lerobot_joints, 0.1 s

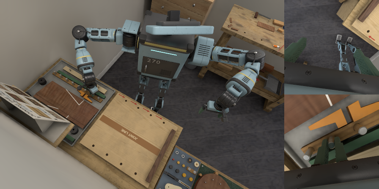R joints 104 87 -124 116 72 -63 -110, 318 -474 51, 9 -6 -99, -58 -82 0, 15. L joints -29 128 39 104 119 -80 35, 415 352 321, 0 0 -100, 0 -100 0, 110. Torso joints 520. Base. Camera 891 -70 1267, -48 -1 -88, -18 98 9
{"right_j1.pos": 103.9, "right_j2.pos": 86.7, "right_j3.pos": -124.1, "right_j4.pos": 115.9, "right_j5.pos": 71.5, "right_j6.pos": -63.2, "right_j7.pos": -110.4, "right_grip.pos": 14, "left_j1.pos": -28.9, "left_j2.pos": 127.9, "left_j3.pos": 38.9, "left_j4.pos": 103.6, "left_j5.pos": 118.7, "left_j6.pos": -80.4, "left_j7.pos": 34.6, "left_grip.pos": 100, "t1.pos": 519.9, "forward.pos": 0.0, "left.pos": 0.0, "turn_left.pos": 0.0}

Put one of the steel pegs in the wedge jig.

{"right_j1.pos": 105.5, "right_j2.pos": 88.4, "right_j3.pos": -121.9, "right_j4.pos": 117.6, "right_j5.pos": 72.8, "right_j6.pos": -66.8, "right_j7.pos": -111.3, "right_grip.pos": 0, "left_j1.pos": -28.8, "left_j2.pos": 127.8, "left_j3.pos": 38.9, "left_j4.pos": 103.7, "left_j5.pos": 118.6, "left_j6.pos": -80.5, "left_j7.pos": 34.7, "left_grip.pos": 100, "t1.pos": 519.9, "forward.pos": 0.0, "left.pos": 0.1, "turn_left.pos": 0.0}
